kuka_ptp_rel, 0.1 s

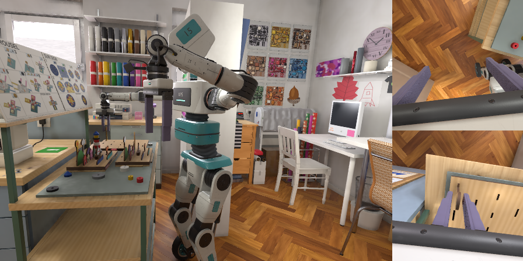R joints 82 70 -80 38 -93 89 -98, 418 -702 115, 0 0 -100, -91 40 0, 24. L joints 107 65 -84 87 96 -111 24, 456 420 289, 0 0 -100, 0 -100 0, 128. Torso joints 389. Base. Camera 712 1050 416, -53 -83 -17, -85 53 4

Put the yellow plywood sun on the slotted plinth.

R: PTP_REL {A1 -1.62, A2 -0.30, A3 -0.01, A4 -0.43, A5 0.85, A6 -1.42, A7 -0.19}
